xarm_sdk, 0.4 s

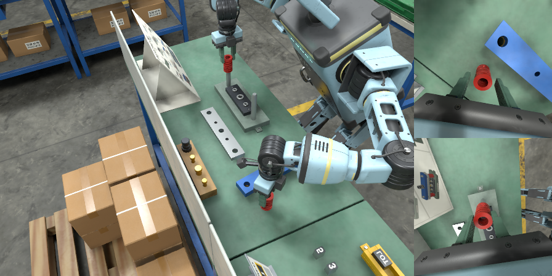R 395 -172 1018, 0 0 -100, -99 -11 0, 36. L 468 420 911, 1 1 -100, -76 -64 -1, 55. Base. Camera 744 922 1811, -14 -66 -74, -96 28 -7
right.set_servo_cartesian([394.9, -171.9, 1017.9, 179.8, -0.2, -83.8])
right.set_gripper_position(282)
left.set_servo_cartesian([467.6, 419.5, 911.3, -179.5, 0.0, -49.9])
left.set_gripper_position(424)
base.move(0.0, 0.0, 0.0)

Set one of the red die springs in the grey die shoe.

right.set_servo_cartesian([394.2, -172.2, 947.4, 179.9, -0.2, -83.8])
right.set_gripper_position(0)
left.set_servo_cartesian([467.5, 419.7, 909.8, -179.4, 0.0, -49.9])
base.move(-0.1, 0.0, 0.0)
